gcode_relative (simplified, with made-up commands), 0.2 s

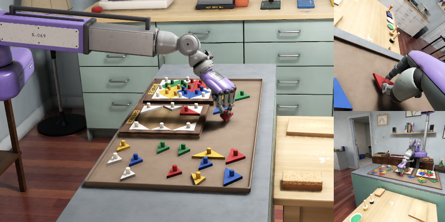R 799 -173 44, 0 0 -100, 79 -61 0, 0, tips 16 39 122, 16 62 122, 7 34 83, -8 30 73, -17 31 64. Base. Camera 630 -1771 688, -1 93 -37, 100 -2 -6

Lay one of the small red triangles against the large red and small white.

G91 G1 X-10.0 Y4.9 Z20.8 A0.0 B0.1 C1.0 S0.0
M100 (middle) -0.4 -0.7 -1.5
M100 (ring) 0.1 -0.6 -2.2
M100 (little) 0.2 -0.2 -1.1
